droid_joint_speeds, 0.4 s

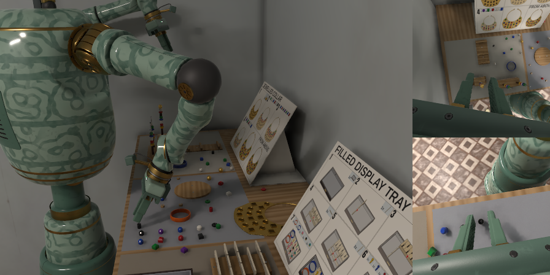R joints 46 84 -114 130 -126 52 -113, 49 -305 40, -41 29 -87, 59 81 -1, 23. L joints 100 32 -79 81 -113 99 -41, 557 124 408, 19 -34 -92, -86 -50 0, 26. Torso joints 454. Base. Camera -505 -1140 591, 67 67 -32, 70 -71 -4

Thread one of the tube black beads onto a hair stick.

[-0.04, -0.05, -0.01, -0.10, 0.02, -0.08, -0.01, 0.79, 0.00, 0.00, 0.00, 0.00, 0.00, 0.00, 0.00, 0.76, 0.000, 0.000, 0.000, 0.000]
